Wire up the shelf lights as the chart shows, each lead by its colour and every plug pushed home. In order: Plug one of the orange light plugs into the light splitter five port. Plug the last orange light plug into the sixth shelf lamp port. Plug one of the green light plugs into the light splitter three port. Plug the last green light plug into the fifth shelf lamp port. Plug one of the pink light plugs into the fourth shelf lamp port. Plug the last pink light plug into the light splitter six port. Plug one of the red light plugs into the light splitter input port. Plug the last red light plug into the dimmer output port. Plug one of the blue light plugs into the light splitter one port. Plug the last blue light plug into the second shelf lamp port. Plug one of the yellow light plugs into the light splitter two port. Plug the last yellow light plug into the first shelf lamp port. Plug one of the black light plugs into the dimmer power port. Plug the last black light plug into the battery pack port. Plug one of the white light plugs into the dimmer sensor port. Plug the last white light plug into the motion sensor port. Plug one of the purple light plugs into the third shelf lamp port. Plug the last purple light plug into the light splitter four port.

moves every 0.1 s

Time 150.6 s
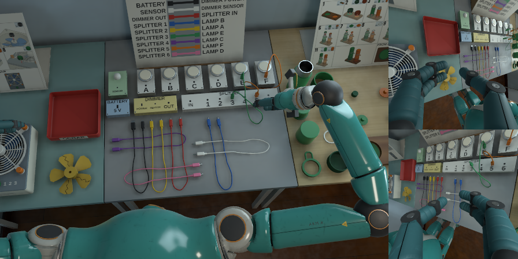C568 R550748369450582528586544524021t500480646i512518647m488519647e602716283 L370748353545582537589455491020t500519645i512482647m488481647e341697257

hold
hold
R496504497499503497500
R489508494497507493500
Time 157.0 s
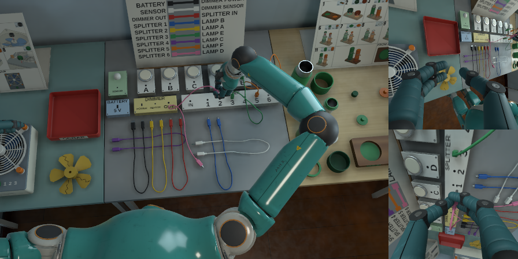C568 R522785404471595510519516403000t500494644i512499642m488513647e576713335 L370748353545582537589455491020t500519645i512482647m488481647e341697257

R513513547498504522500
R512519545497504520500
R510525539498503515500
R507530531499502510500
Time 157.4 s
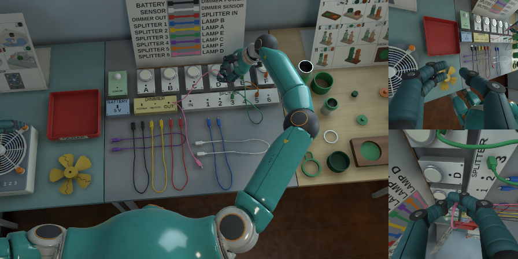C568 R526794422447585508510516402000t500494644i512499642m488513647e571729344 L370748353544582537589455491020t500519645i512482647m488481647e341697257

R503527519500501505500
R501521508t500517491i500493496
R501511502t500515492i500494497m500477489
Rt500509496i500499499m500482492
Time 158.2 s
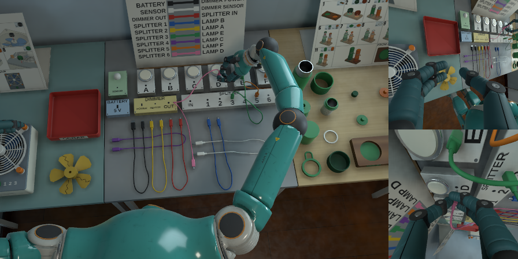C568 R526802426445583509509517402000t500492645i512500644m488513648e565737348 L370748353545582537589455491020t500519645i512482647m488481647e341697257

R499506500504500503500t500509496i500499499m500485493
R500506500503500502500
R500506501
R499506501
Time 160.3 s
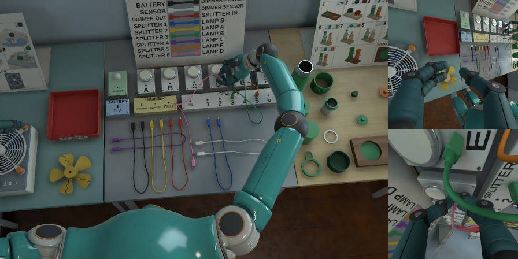C568 R526806426443581511509520402000t500494644i512499643m488514647e567740347 L370748353545582537589455491020t500519645i512482647m488481647e341697257

R500500500t500499500i500499500m500501500
Rt500498500i500501500m500502500
R500499500t500497500i500503500m500502500
R503491498t500497499i500504500m500503499
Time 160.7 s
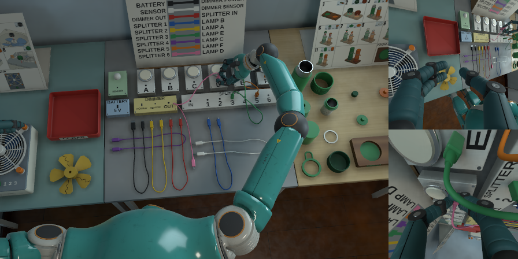C568 R526806426443581512509520402000t500491645i512500642m488517648e567740347 L370748353545582537589455491020t500519645i512482647m488481647e341697257

R507482496t500491500i500514502m500507499
R509470491499500500500i500514503m500504499
R508460483497501500500t500493501i500513503m500500499e517470485
R503460473490504498500m500498500
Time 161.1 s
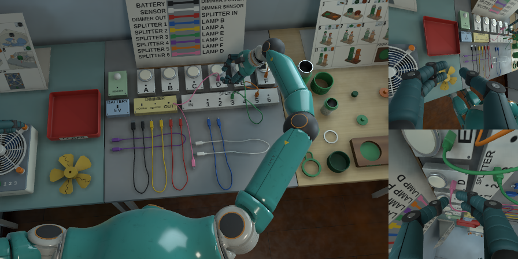C568 R529794422443581511508518402018t500483645i512514645m488521647e573732343 L370748353545582537589455491020t500519645i512482647m488481647e341697257

R496467465482506496500m500498500
R490477461476508494500i500502501
R486486460473510492500
R484492461472511490500i500501501
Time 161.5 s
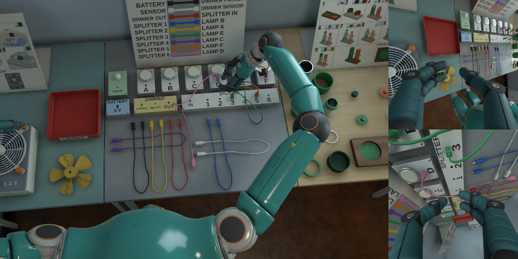C568 R526783405450586490495486401020t500481645i512518646m488519647e574721340 L370748353545582537589455491020t500519645i512482647m488481647e341697257

R483496462473511488500
R482500462474511486500
R482503462474511485500
R482505463475511483500
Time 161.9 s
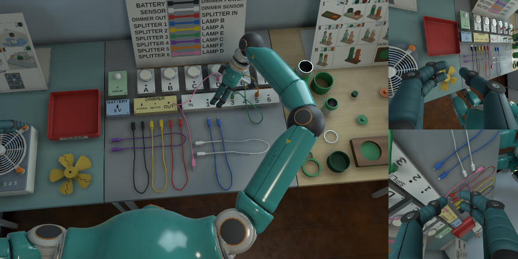C568 R519782388464586464473453416020t500481645i512518647m488519647e569717342 L370748353545582537589455491020t500519645i512482647m488481647e341697257

R481507464476510482500e479494511
R481509464477510481500
R482512465479510479500
R482515465480509478500
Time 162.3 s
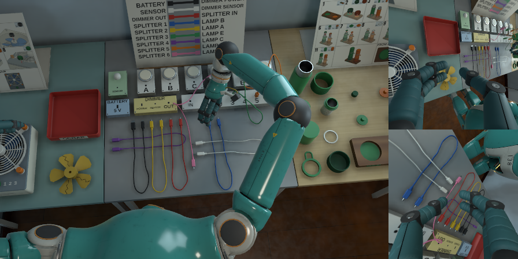C568 R512785373478579442449441438020t500481645i512518647m488519647e560716347 L370748353545582537589455491020t500519645i512482647m488481647e341697257

R482517466481508477500
R482522467482507476500
R483527468484506476500
R486531472487504479500
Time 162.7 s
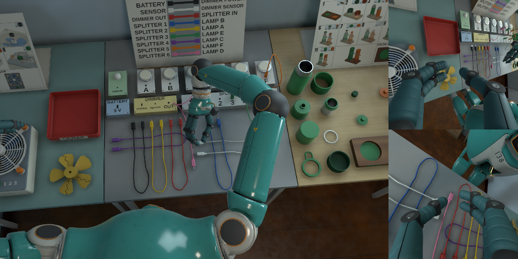C568 R504795356499562422420452463020t500481645i512518647m488519647e547721354 L370748353545582537589455491020t500519645i512482647m488481647e341697257

R489533478491503484500e472519511
R493529487495502491500
R496522494498501496500
R499512498
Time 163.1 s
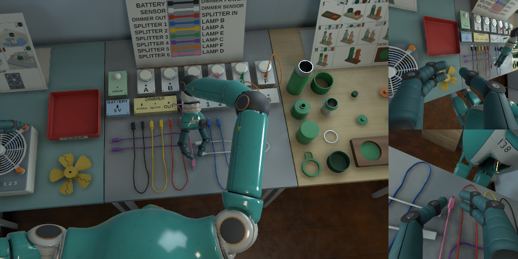C568 R500807349506554416412463470020t500481645i512518647m488519647e539729357 L370748353545582537589455491020t500519645i512482647m488481647e341697257

hold
hold
R500500500
hold
R500502498500506501500
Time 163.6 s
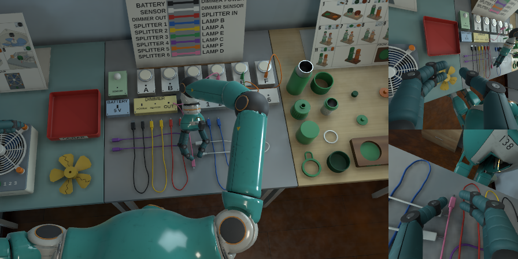C568 R500808349506554416412463470020t500481645i512518647m488519647e538729357 L370748353545582537589455491020t500519645i512482647m488481647e341697257

R500505495500513501500
R501506493500516500500
R500506494500515500500t500501501i500499500m500498500
R500508496500510500500t500502499i500497499m500497499
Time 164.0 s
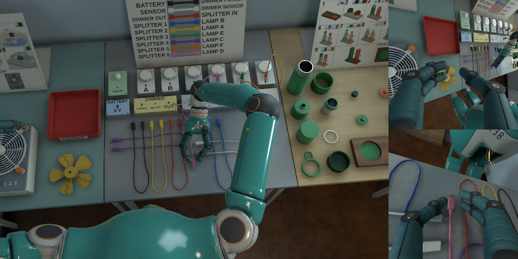C568 R500810347490555417408463486020t500481645i512518647m488519647e547729355 L370748353545582537589455491020t500519645i512482647m488481647e341697257

R500510499t500502500i500497500m500497500
R500510502t500505500i500495500m500495500
R499508504i500495500
R499506503t500504501i500495500m500495500
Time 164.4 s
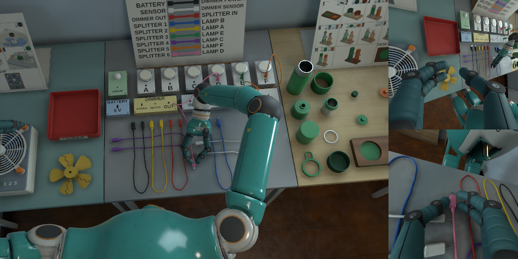C568 R500813347485554417407463492010t500486645i512513647m488514647e547732356 L370748353545582537589455491020t500519645i512482647m488481647e341697257

Rt500504501i500495500m500495500
Rt500499501i500495500m500499500
Ri500495500m500500499
Rt500500499m500497499
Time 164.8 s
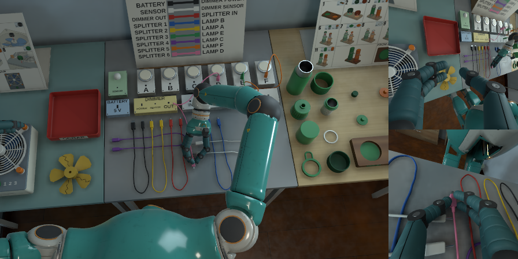C568 R500814347486555417407464492005t500489645i512508647m488514647e547732356 L370748353545582537589455491020t500519645i512482647m488481647e341697257

Rt500510496i500494497m500490497
Rt500518491i500488493m500483493
Rt500524487i500484491m500478490
R499502501t500521488i500488493m500477489
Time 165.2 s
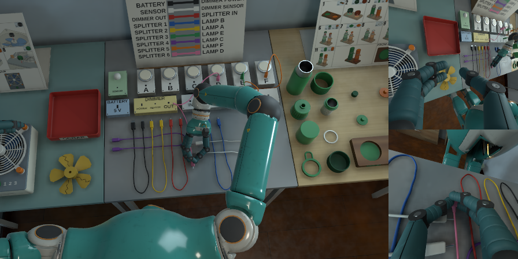C568 R500814347486555418407464492000t500493644i512501643m488514647e547732356 L370748353545582537589455491020t500519645i512482647m488481647e341697257

R500499501t500519490m500476489
R501491501
R504482501501499501500t500517491i500492496m500477490
R511472503505500502500t500511494i500496498m500482492
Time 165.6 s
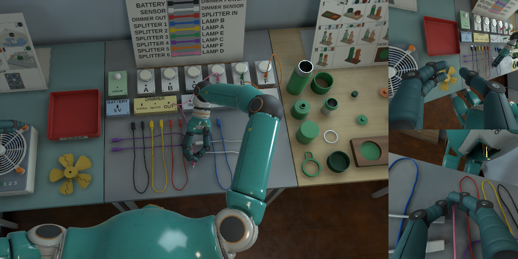C568 R501810348486555418408463491000t500494644i512499643m488514647e549729355 L370748353545582537589455491020t500519645i512482647m488481647e341697257

R520464506509500503500t500506498i500501501m500486495
R529463509513500504500
R535466512517500505500t500507497
R539471516520499505500i500499499e545476464
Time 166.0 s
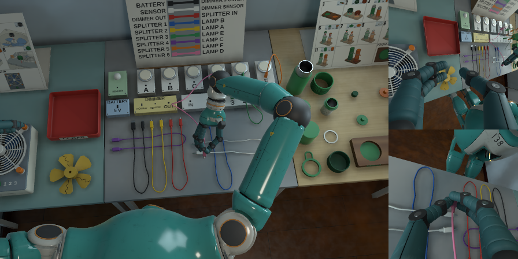C568 R512795352481569430410460484000t500492645i512501644m488513647e564715345 L370748353545582537589455491020t500519645i512482647m488481647e341697257

R540476518522499504500e544485462
R541480520523498504500e539490462
R541483522523498504500e534494463
R540486524522498503500
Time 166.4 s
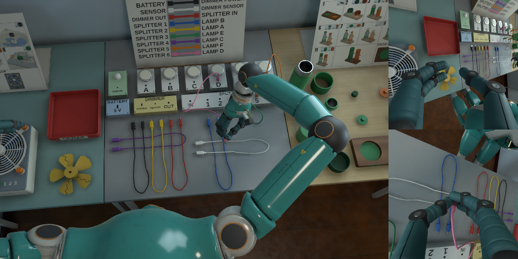C568 R530786361477587457413462469000t500492645i512501644m488513647e582710328 L370748353545581537589455491020t500519645i512482647m488481647e341697257

R539489525523498502500
R539492526523497501500
R538493528523497501500
R537495530523497500500
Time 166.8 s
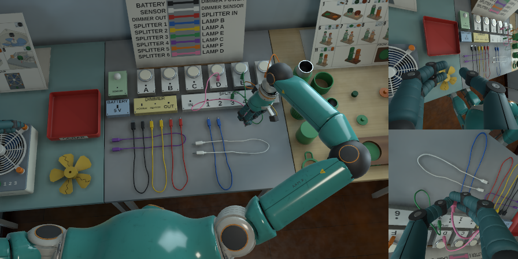C568 R545783372476596484415471455000t500492645i512501644m488513647e592712314 L370748353545582537589455491020t500519645i512482647m488481647e341697257

R536497530523498500500
R534499532524498499500t500509496i500498499m500486494
R533501534524497498500t500512494i500496498m500484493
R531504536523497497500t500514493i500494497m500482492
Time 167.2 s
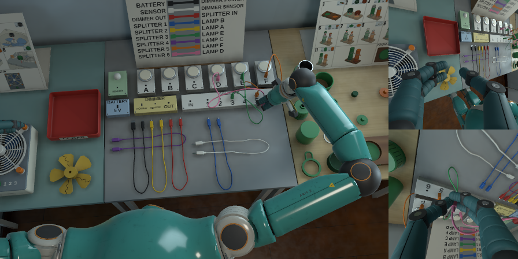C568 R561782386476596518417490445000t500492645i512501644m488513647e598716305 L370748353545582537589455491020t500519645i512482647m488481647e341697257

R528507536523498497500t500516491i500493496m500480490
R521516531521499497500t500518490i500492495m500478489
R515527525518499497500t500520489i500490495m500476489
R507533515511499499500i500491495m500476488
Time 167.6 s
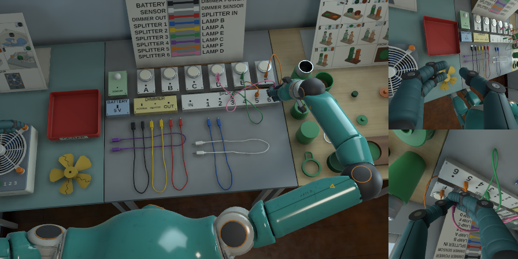C568 R572789403480585549419514442000t500493644i512499642m488513647e599718304 L370748353545582537589455491020t500519645i512482647m488481647e341697257

R502534506504500500500
R498528504
R497519505t500515492i500495497m500479490
R497510506t500509496i500499500m500484493
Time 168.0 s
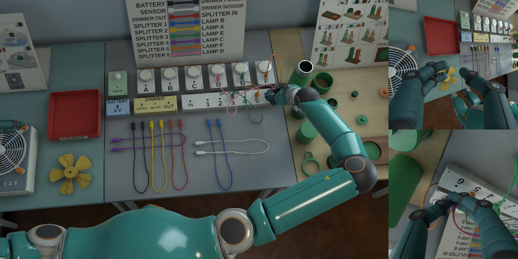C568 R572800405480583552420516443000t500493644i512498642m488513647e597720309 L370748353545582537589455491020t500519645i512482647m488481647e341697257

R498504505t500507497i500501501m500486494
R498501504
hold
hold
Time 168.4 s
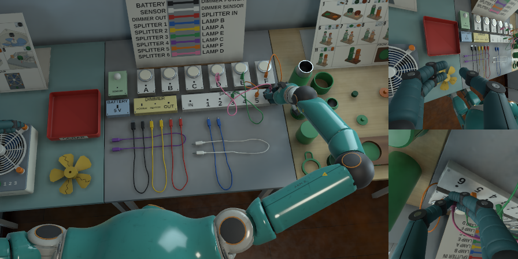C568 R572802407480583552419516443000t500492645i512500644m488513647e596720311 L370748353545582537589455491020t500519645i512482647m488481647e341697257

hold
R501505497500500503500
R502509495499500505500
R502510497499500504500
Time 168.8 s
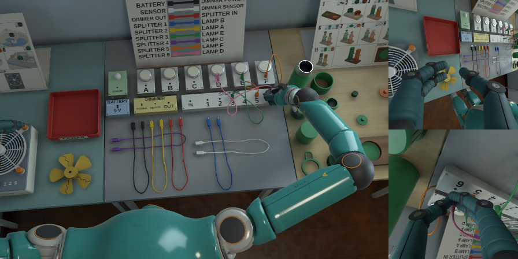C568 R572803406477583551419513443000t500492645i512500644m488513647e597721311 L370748353545582537589455491020t500519645i512482647m488481647e341697257

R501507499
R500505500
R500505500
R500506500500500500500t500511495i500497499m500485494
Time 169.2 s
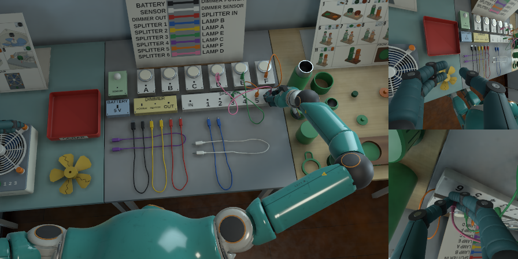C568 R572806406475582551419511443000t500492645i512500644m488512647e597721311 L370748353545582537589455491020t500519645i512482647m488481647e341697257

R500507500t500514494i500496498m500483493
R500509500t500516492i500494497m500481492
R500511500t500518491i500493496m500479491
R499513500t500520489i500491495m500477489
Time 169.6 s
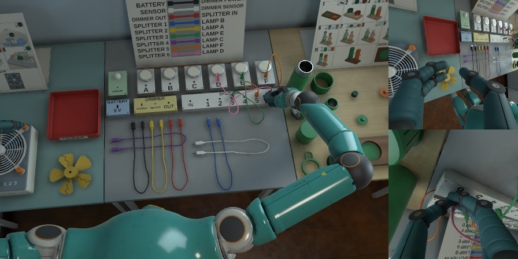C568 R572807406475581552419512443000t500493645i512499643m488512647e597722312 L370748353545582537589455491020t500519645i512482647m488481647e341697257

R499515500t500521489i500491495
R500513500
R500510499t500522487m500478490
R500504499
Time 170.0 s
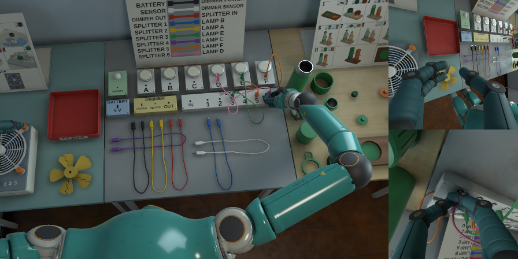C568 R572808406475581553419512443000t500493644i512498643m488513647e597722312 L370748353545581537589455491020t500519645i512482647m488481647e341697257

R500498499
R500498499
R500498500
Rt500516491i500496497m500481492
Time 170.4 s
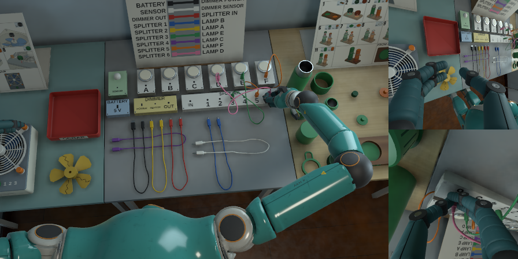C568 R572807406475582551419511443000t500493644i512498643m488513647e597722312 L370748353545582537589455491020t500519645i512482647m488481647e341697257

Ri500495497
Rt500520488i500492495m500478490
Rt500521488i500491495m500477489 Le496506500
R500499499 Le493511500
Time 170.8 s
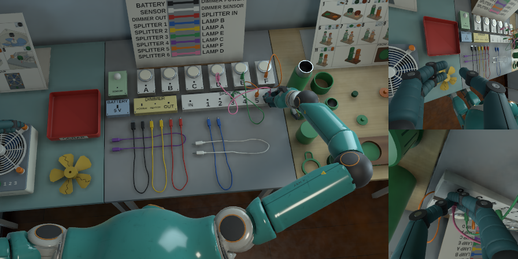C568 R572807406475582551419511443000t500494644i512498642m488513647e597722312 L370748353545582537589455491020t500519645i512482647m488481647e341698257

Re499497500 Le492512500
Le492512501
Le492512501
Rt500512494i500495498m500487495 L504502500
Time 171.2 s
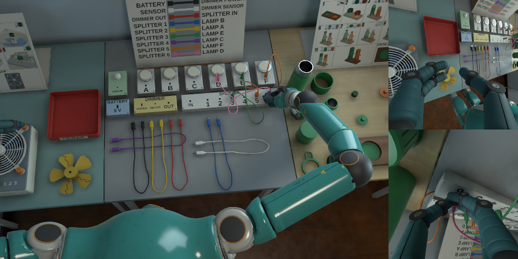C568 R572807406475582551419511443000t500494644i512498642m488513647e596721312 L370748353545582537589455491020t500519645i512482647m488481647e337704257

Rt500501500i500499500m500499500 L512505502502500502500
R500500500t500499500i500501500m500501500 L522508504505500504500
R500500500t500498500i500503500m500502500 L534511507508501505500e499502504
R501495498t500497499i500504499m500503499 L543515509509501507500
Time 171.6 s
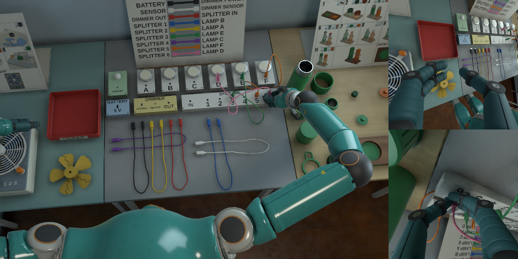C568 R572807406475582551419511443000t500491645i512500643m488516648e596721312 L382752356540581543592462487020t500519645i512482647m488481647e337704258

R502487495t500493500i500511501m500506499 L549517510509501508500
R503477491t500491500i500514503m500506499 L551518509509501508500e487523535
R503467486500499499500t500493501i500513504m500502500 L550518509509502507500
R501460483501496498500t500495501i500509503m500499500 L548517510509501507500e487557565
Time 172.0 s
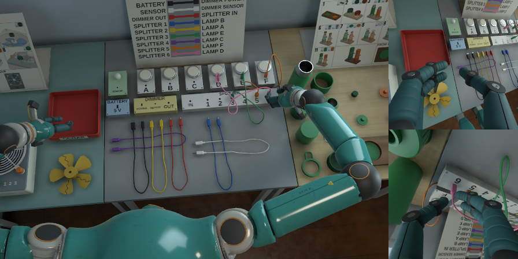C568 R573795401476582551419512442018t500482645i512514645m488521647e599719304 L403760360531579553595475481020t500519645i512482647m488481647e332715273

R497460480502489495500i500506502 L546517511509500507500
R495462480503483492500 L546515511509500508500
R494470484504482492500 L541514509507500507500
R493479487504482492500i500501500 L536512508506500506500e531544561
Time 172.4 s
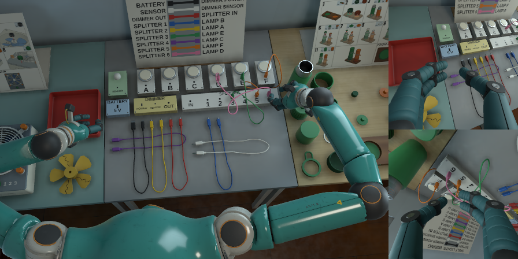C568 R571780393473582550437524426021t500481646i512518647m488519647e602720293 L422766364523575562597488478020t500519645i512482647m488481647e336737305

R493483489504482492500 L533512507506500506500e539554556
R492482488505478490500 L537515508506500506500e547544552
R490479486506473488500 L546519509507500508500e554526550
R489479484507471488500 L551520509508500509500e559511547
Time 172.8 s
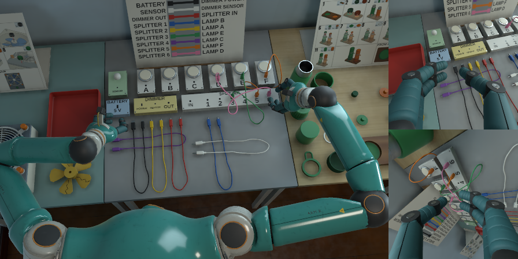C568 R567771388469583546472538412021t500481646i512518647m488519647e603721289 L440773368516570569597500478020t500519645i512482647m488481647e356755329

R489480485509470488500 L552521509508500509500e559495541
R489482486509469488500 L551522510507500510500e558483536
R488482486509469488500 L550522510507500510500e559476530
R489484487510469488500 L549525510507500509500e562475523
